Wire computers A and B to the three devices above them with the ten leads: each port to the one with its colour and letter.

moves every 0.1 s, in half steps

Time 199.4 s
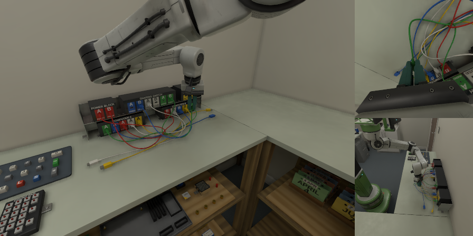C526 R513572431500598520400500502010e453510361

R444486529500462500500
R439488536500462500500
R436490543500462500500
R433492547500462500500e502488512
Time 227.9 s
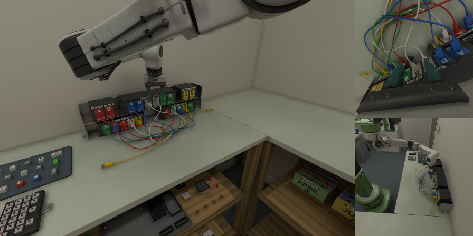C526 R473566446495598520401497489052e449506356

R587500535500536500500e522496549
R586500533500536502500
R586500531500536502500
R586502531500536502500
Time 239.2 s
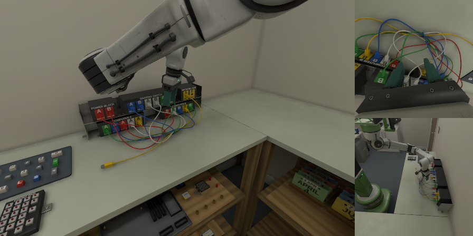C526 R486567430481598508463501407052e453516356

R447500409498460500500e465488421
R447502409500462500500e465476419
R447504409500462500500e468474416
R445508412498462500500e478488414
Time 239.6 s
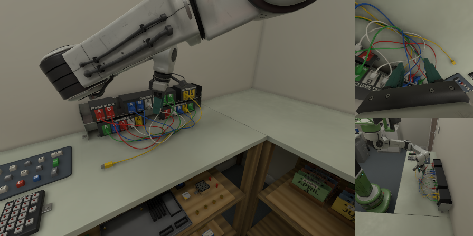C526 R474567411479598503490501400052e446512338

R444512416498462498500e492506410
R443520420500462498500e500514411
R439528425500462500500e507516416
R436534429498462500500e510516421
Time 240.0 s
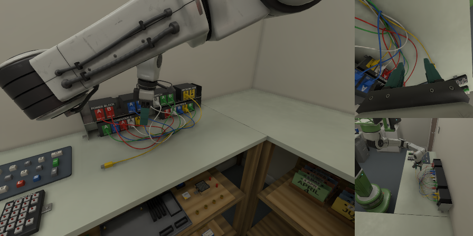C526 R462571394480598497519501402052e445514318

R434540432498462500500e515516427
R435542435500462500500e517518430
R437544437500464500500e520518436
R443540446500470500500e518516450
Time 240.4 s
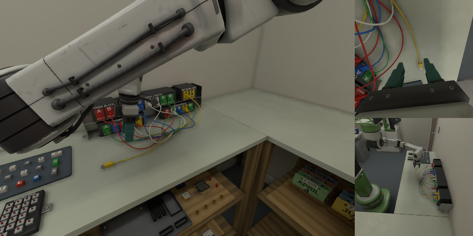C526 R448580380482598491545500411052e449518303

R455534461500478500500e515512465
R470526476
R480520487500496502500
R489512496
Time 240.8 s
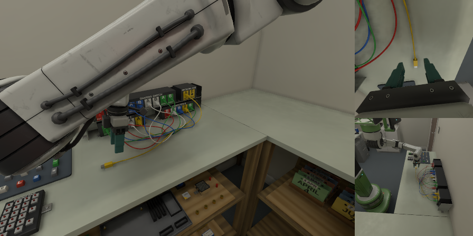C526 R441587374483598489554500416052e451520298

R496504499
hold
hold
R493512495500506500473
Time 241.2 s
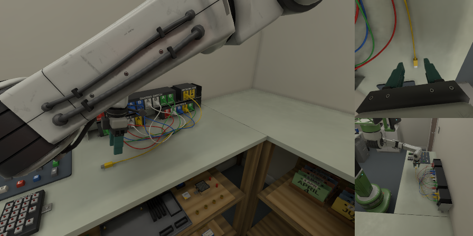C526 R440587374482598489554500416052e451520298

R484526488500510500500
R477540481500514500500
R472550478500518500500
R477548483500514500500
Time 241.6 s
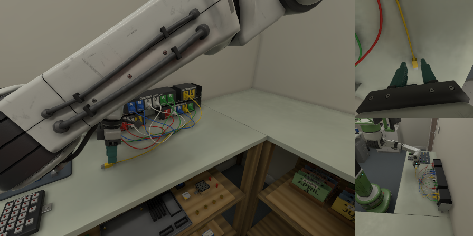C526 R435597370481598491544500410032e453522295

R487538492e504506499
R493524497
R498514498
R500506500
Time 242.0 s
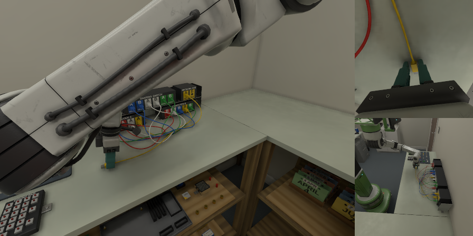C526 R434602369481598491543500410025e454523295

R500502500
hold
R500498500500500500475
hold
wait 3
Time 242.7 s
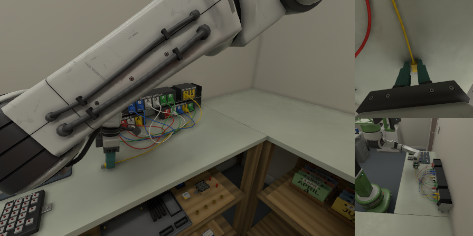C526 R433602369481598491543500410017e454523295

hold
hold
hold
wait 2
R504474499
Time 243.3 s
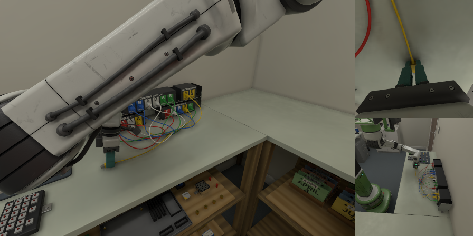C526 R434601369481598491543500410014e454523295

R512450502500504500500
R543448513500514500500
R579462524500526500500e489486508
R600472529500532500500e489490518
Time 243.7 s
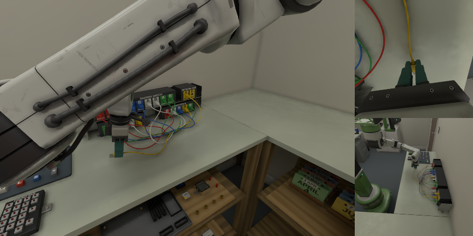C526 R445591373480598494531501405014e452520294

R602478528500534498500
R602482530498534498500
R601482535500532500500
R600480543500532500500e488506563
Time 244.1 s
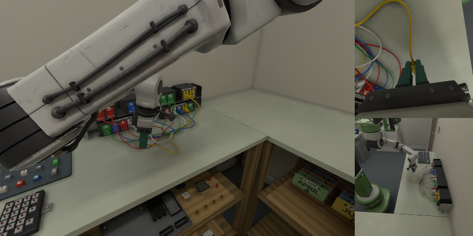C526 R467587380479598499507500400014e450521301

R595480550500534500500e488504579
R590480556500536500500e492506590
R587480561500534498500e499510597
R584480568500534498500e505508605
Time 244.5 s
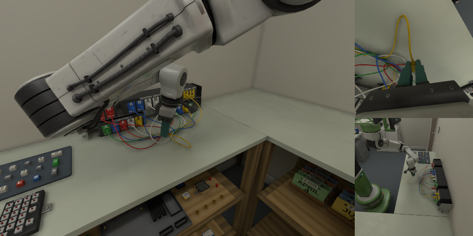C526 R486583392480598504481500402014e449522320

R582480572500534500500e511506610
R580480572500534500500e518502611
R578480573500534500500e521498608
R575480577502532500500e527494605
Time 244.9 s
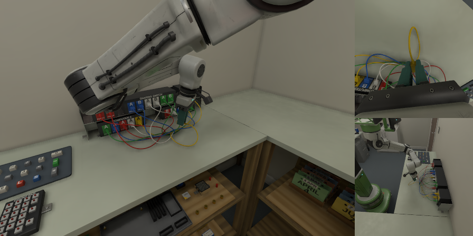C526 R503579407481598508457499410014e452523343

R570480582502532500500e533490602
R561480590502532500500e536484598
R554482595500530500500e537480591
R544482598500528500500e538476583
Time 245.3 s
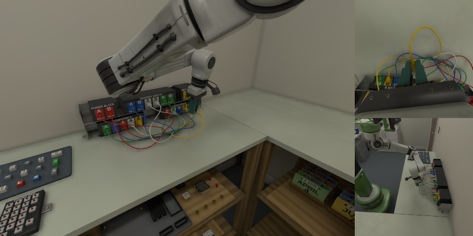C526 R515575427483598512438499421014e460519365

R535484602502526500500e538474575
R527484603502524500500e537472569
R525486605502524500500e541472566
R525484605502524500500e547474563
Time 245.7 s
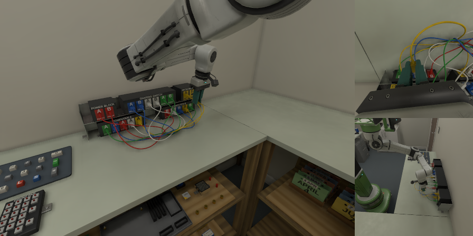C526 R522572449486598515425499434014e469514381

R525486605502524500500e551470563
R523486606502524500500
R520490602500522500500
R507510582500516500500
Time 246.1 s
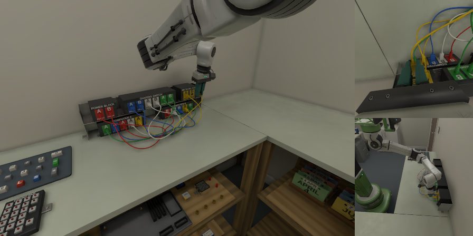C526 R526570468489598517416499446014e481508394

R493528558502508500500
R483528535
R485516523
R492506511
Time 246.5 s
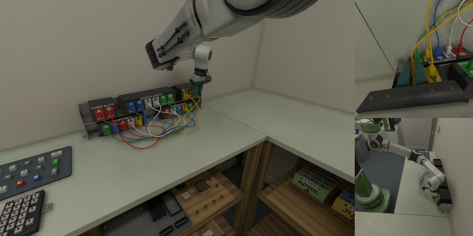C526 R525574478490598518414500449014e487509397

R495502505
hold
hold
hold
R498498502
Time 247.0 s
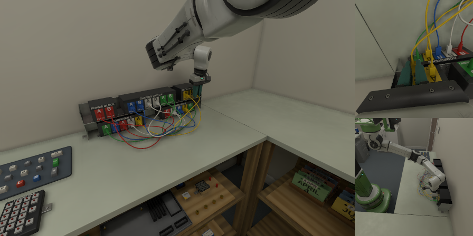C526 R524575478489598518414500449014e487509398

R495498505
R493498507
R493498507
R493498509
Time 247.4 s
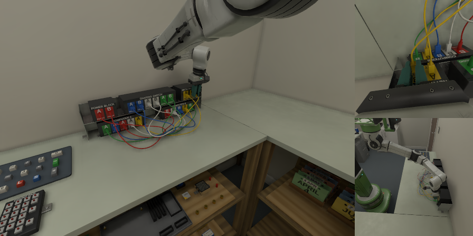C526 R523575479489598518414500449014e487508398

R494498511
R492498511
R492498511
R490500514
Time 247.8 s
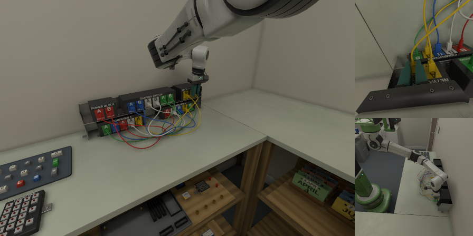C526 R522574481490598517414500449014e489508399

R490500516
R489500518
R485500521
R483500523
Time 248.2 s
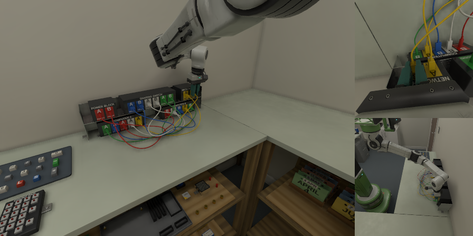C526 R521574482490598516414500449014e490507400

R483500523
R500500500502500500500
R498500500504500501500
hold
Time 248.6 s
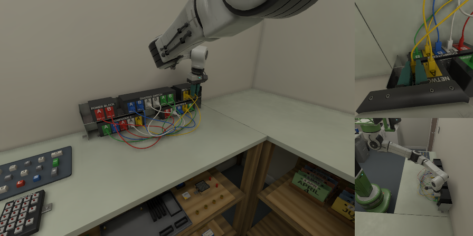C526 R521574482490598517414500450014e489508399

hold
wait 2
R498500500502500502510
R498500498
hold
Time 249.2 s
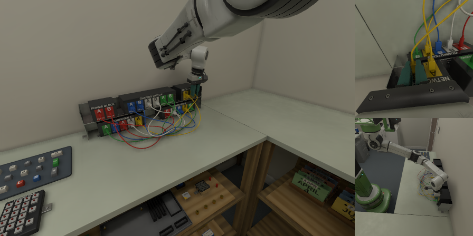C526 R521575482490598518413500450014e489508399

hold
hold
hold
hold
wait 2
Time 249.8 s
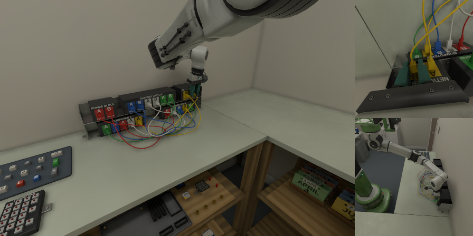C526 R521575482490598518414500450024e489508399

R508478487
R513456470500498500500
R512448445502496502500
R504454424505494503540e442492465
